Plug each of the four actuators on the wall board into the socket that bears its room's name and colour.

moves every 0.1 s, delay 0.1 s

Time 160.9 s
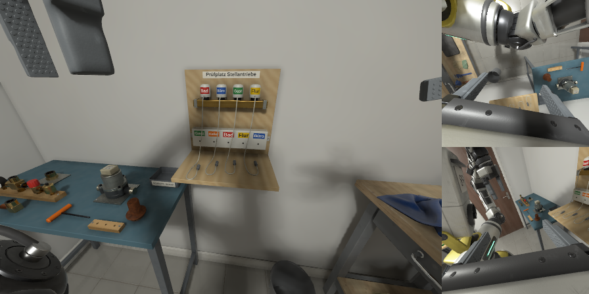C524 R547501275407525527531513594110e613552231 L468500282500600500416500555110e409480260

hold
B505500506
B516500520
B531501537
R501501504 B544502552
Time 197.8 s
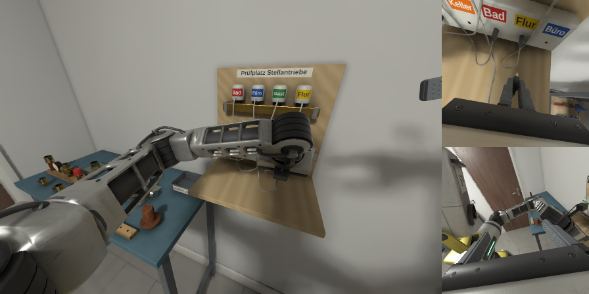C524 R547501275407525527531513594110e613552231 L546566340524579557592500461012e467540332

L534505509
L528507522
L521506529
L516504529
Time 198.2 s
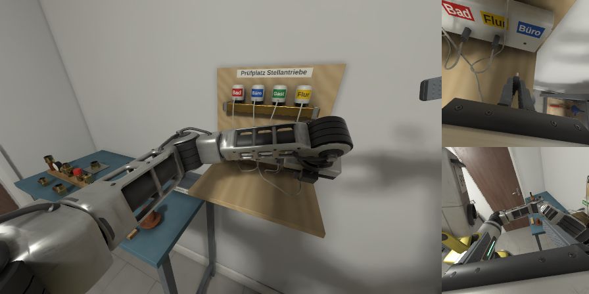C524 R547501275407525527531513594110e613552231 L561568343524579557592500461012e480540329

L511502525
L507501519
L504500511
hold
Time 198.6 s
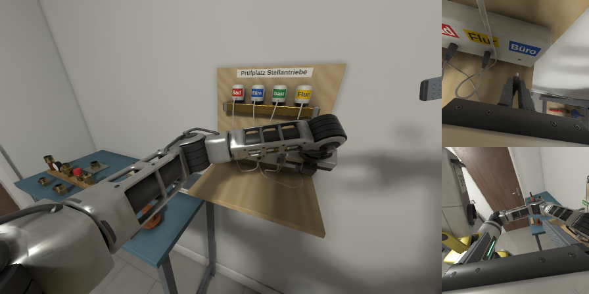C524 R547501275407525527531513594110e613552231 L567569353524579557592500461012e483540327

L500499501
hold
L499500501
hold
hold
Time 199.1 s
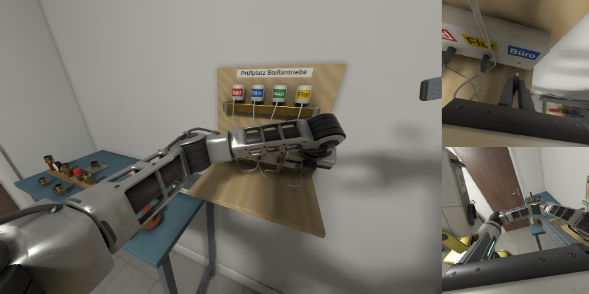C524 R547501275407525527531513594110e613552231 L567569354524579557592500461012e483540327

hold
L502500505
L503500510
L504499511
L504499510
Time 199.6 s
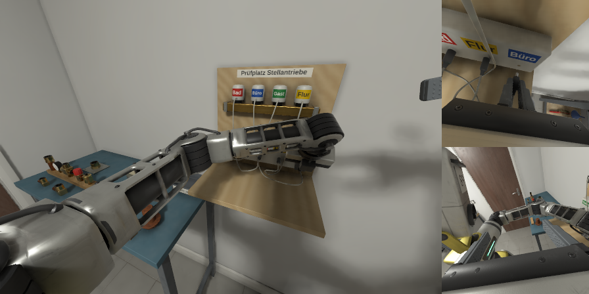C524 R547501275407525527531513594110e613552231 L568569357524579557592500461012e484540327

L504500509
L504500509
L504500509
L503500510
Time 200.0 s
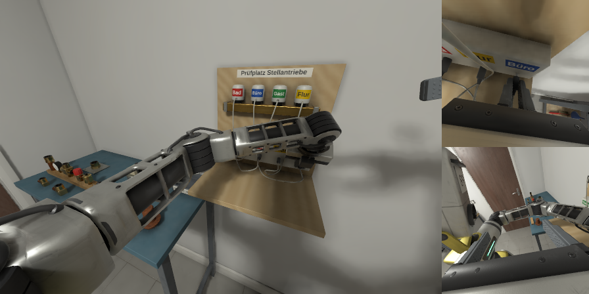C524 R547501275407525527531513594110e613552231 L569569360524579556592500460012e485539326

L504500512
L504500513
L503500510
L503500510
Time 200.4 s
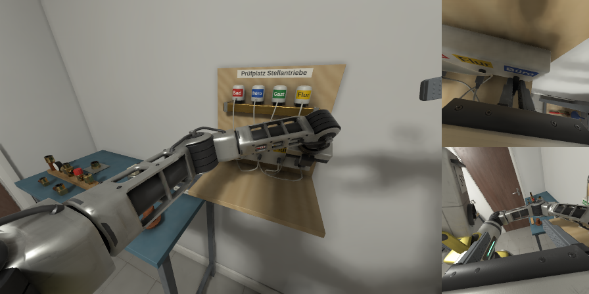C524 R547501275407525527531513594110e613552232 L570569362524580555592500461012e487539326

hold
hold
L502500507
L500500504
L499500501
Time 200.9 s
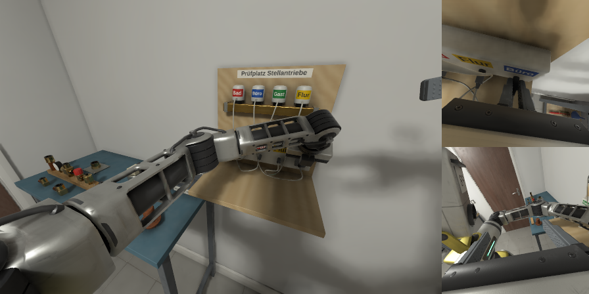C524 R547501275407525527531513594110e613552231 L570569362524580556592500461012e487539326

L499500499
hold
hold
L499500499500500500511
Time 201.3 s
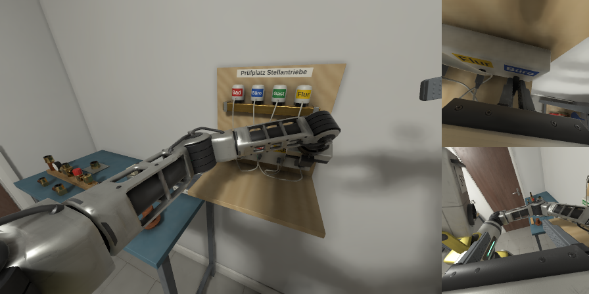C524 R547501275407525527531513594110e613552231 L570569362525579557592500461012e486539326

hold
hold
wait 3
L498497495
L495495489
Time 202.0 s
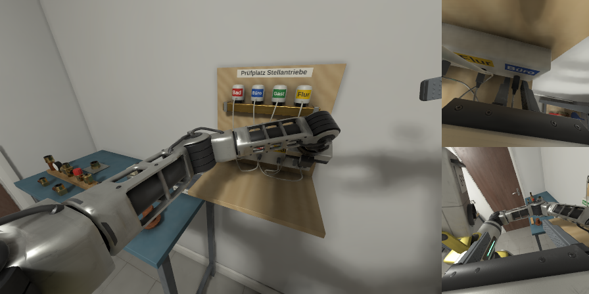C524 R547501275407525527531513594110e613552231 L570569362524579557592500461023e486539326

L490490480
L485487472500499500527
L477483468499499501500
L471482468497500501500
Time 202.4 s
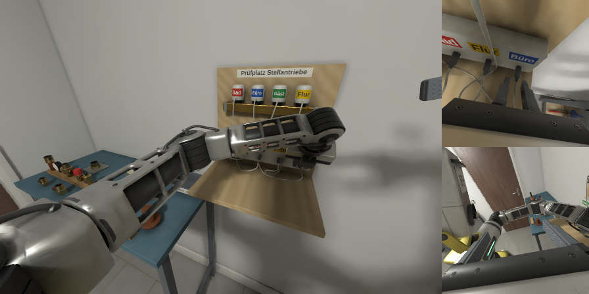C524 R547501275407525527531513594110e613552231 L566565354524578557592500461038e482538328

L467482470496500502500
L467484473496500502500e480485505
L471486477e479480504
L477489482498500501500e482480502
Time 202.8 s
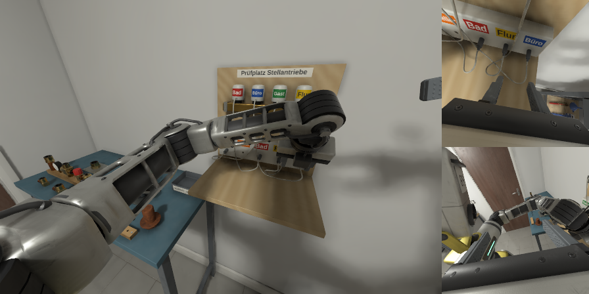C524 R547501275407525527531513594110e613552231 L553557341523581554592500461050e474534330

L484493488498500501500e489484500
L491496493498500501500e492490500
L496498497
hold
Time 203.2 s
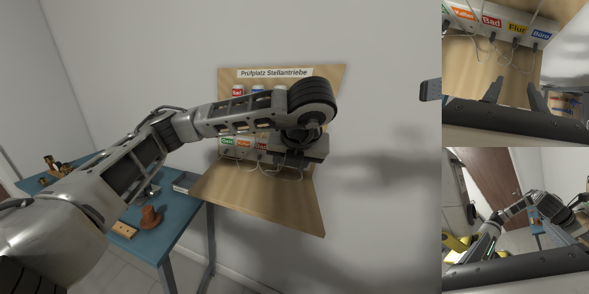C524 R547501275407525527531513594110e613552231 L545554335522582552592500461050e468527331

L500500500
hold
hold
hold
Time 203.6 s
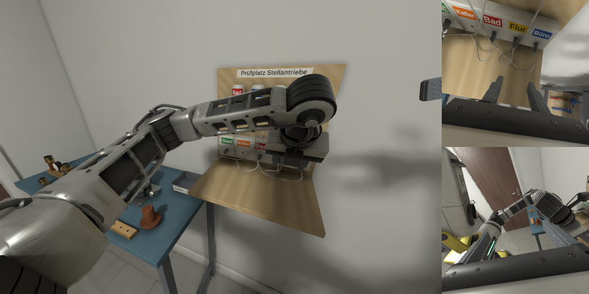C524 R547501275407525527531513594110e613552231 L545554335522583552592500461050e467527331

hold
hold
hold
hold
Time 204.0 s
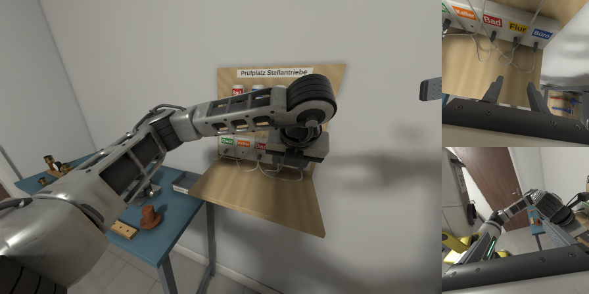C524 R547501275407525527531513594110e613552231 L545554335522583552592500461050e467527331

done
